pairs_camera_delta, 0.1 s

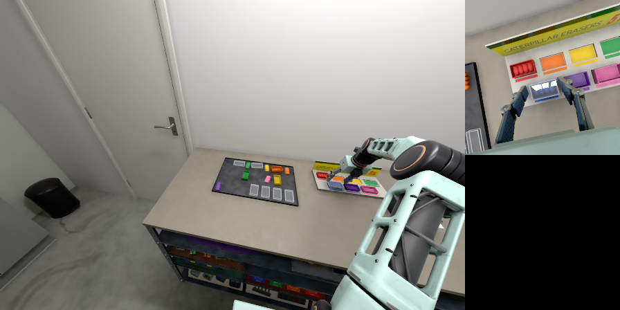R 563 130 828, 6 55 83, 98 12 -15, 76. Base. Camera 666, 0 -80 -60

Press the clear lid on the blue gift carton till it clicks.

position x=+0 y=+0 z=+0 grip=-34 | base forward=+0 left=+0 turn_left=+0.0
